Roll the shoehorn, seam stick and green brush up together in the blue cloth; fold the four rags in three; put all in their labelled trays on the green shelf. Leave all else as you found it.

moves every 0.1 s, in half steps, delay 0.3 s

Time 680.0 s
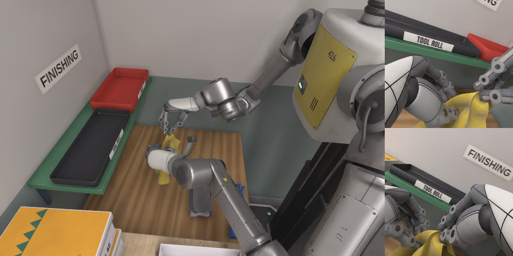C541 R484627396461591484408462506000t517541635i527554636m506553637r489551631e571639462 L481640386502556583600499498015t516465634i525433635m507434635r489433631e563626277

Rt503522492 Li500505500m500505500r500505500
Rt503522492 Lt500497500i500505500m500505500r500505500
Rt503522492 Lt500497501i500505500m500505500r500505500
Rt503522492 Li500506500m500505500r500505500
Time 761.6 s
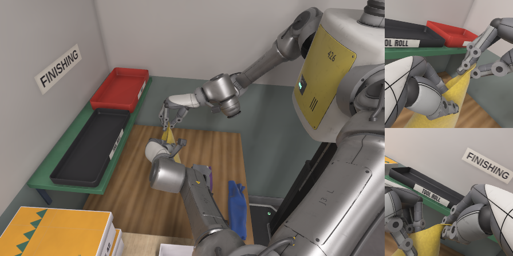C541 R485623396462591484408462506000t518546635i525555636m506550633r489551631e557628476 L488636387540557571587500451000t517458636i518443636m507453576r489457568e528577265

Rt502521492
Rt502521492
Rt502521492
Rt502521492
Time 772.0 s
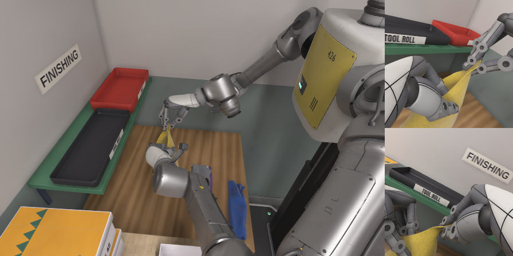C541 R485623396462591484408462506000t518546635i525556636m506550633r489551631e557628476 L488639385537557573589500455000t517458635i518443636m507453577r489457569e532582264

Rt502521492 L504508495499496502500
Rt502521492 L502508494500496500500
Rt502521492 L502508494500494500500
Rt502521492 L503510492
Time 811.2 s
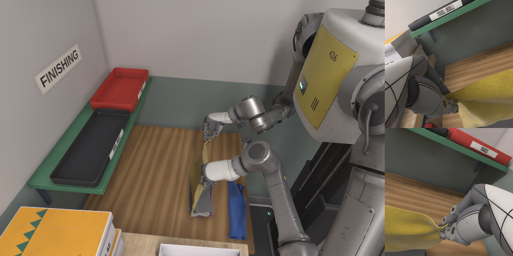C541 R526658419478597488411485544000t518546635i525557636m506550633r489551631e621645467 L521658365480597517597517515000t517457636i518443636m507452568r489454560e573629276

R514494498t502520492 L513494500t503478492
R510494500t502520492e499500504 L510496500t503478492
Rt502520492 Lt503478492
Rt502520492 Lt503478492
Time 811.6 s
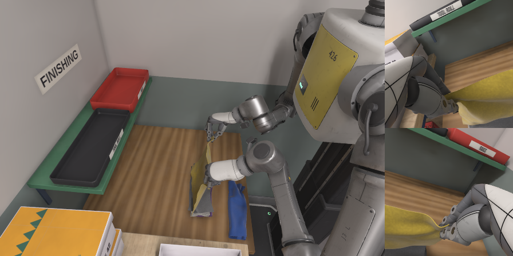C541 R529657419478597488411485544000t518546635i525557636m506550633r489551631e625644467 L524657365480597517597517515000t517457636i518443636m507452568r489454560e574629275

Rt502520492 Lt503478492
Rt502520492 Lt503478492
Rt502520492 Lt503478492
Rt502520492 Lt503478492
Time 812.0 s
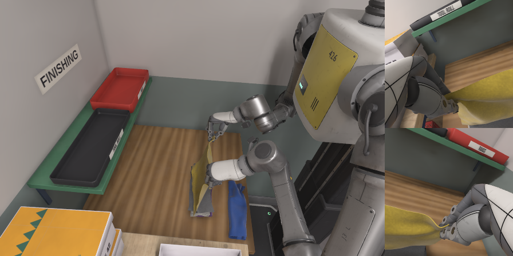C541 R530657419478597488411485544000t518546635i525557636m506550633r489551631e625644468 L525657365481597517597517515000t517457636i518443636m507452568r489454560e575629275

Rt502520492 Lt503478492
Rt502520492 Lt503478492
Rt502520492 Lt503478492
Rt502520492 Lt503478492
Rt502520492 Lt503478492
Rt502520492 Lt503478492
Rt502520492 Lt503478492
Rt502520492 Lt503478492
Rt502520492 Lt503478492
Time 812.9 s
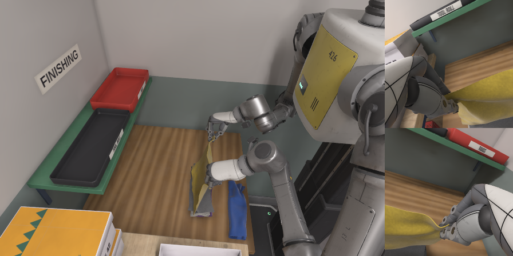C541 R530657419478597488411486544000t518546635i525557636m506550633r489551631e625644468 L525657365481597517597517515000t517457636i518443636m507452568r489454560e575629275

Rt502520492 Lt503478492
Rt502520492 Lt503478492
Rt502520492 Lt503478492
Rt502520492 Lt503478492
Rt502520492 Lt503478492
Rt502520492 Lt503478492
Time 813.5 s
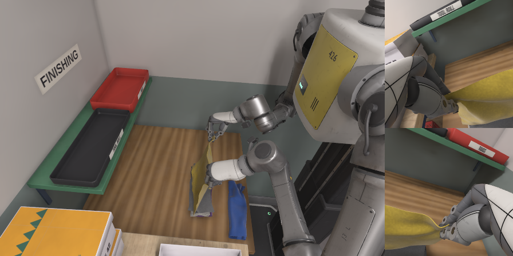C541 R530657419478597488411486544000t518546635i525557636m506550633r489551631e625644468 L525657365481597517597517515000t517457636i518443636m507452568r489454560e575629275

Rt502520492 Lt503478492
Rt502520492 Lt503478492
Rt502520492 Lt503478492
Rt502520493 Lt503478492
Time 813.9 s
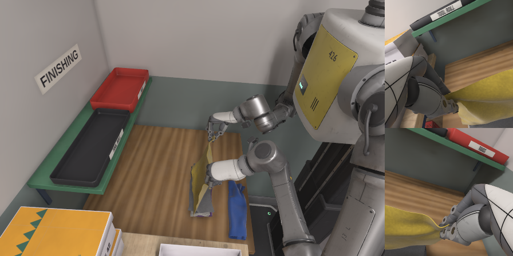C541 R530657419478597488411486544000t518546635i525557636m506550633r489551631e625644468 L525657365481597517597517515000t517457636i518443636m507452568r489454560e575629275

Rt502520492 Lt503478492
Rt502520492 Lt503478492
Rt502520492 Lt503478492
Rt502520492 Lt503478492
Rt502520492 Lt503478492
Rt502520492 Lt503478492
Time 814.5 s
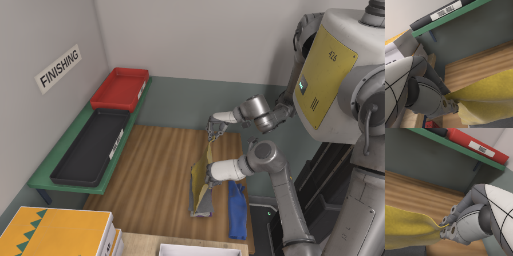C541 R530657419478597488411486544000t518546635i525557636m506550633r489551631e625644468 L525657365481597517597517515000t517457636i518443636m507452568r489454560e575629275

Rt502520492 Lt503478492
Rt502520492 Lt503478492
Rt502520492 Lt503478492
Rt502520492 Lt503478492
Rt502520492 Lt503478492
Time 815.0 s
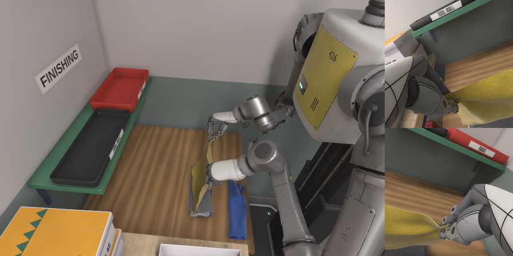C541 R530657419478597488411486544000t518546635i525557636m506550633r489551631e625644468 L525657365481597517597517515000t517457636i518443636m507452568r489454560e575629275

Rt502520492 Lt503478492
Rt502520492 Lt503478492
Rt502520492 Lt503478492
Rt502520492 Lt503478492
Rt502520492 Lt503478492
Rt502520492 Lt503478492
Rt502520492 Lt503478492
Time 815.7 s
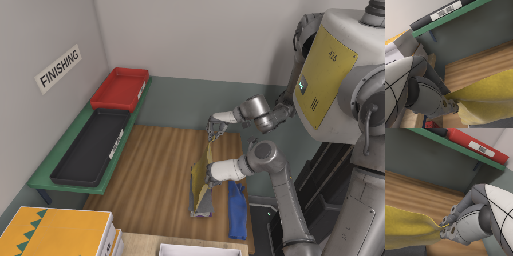C541 R530657419478597488411486544000t518546635i525557636m506550633r489551631e625644468 L525657365481597517597517515000t517457636i518443636m507452568r489454560e575629275

Rt502520492 Lt503478492
Rt502520492 Lt503478492
Rt502520492 Lt503478492
Rt502520492 Lt503478492
Rt502520492 Lt503478492
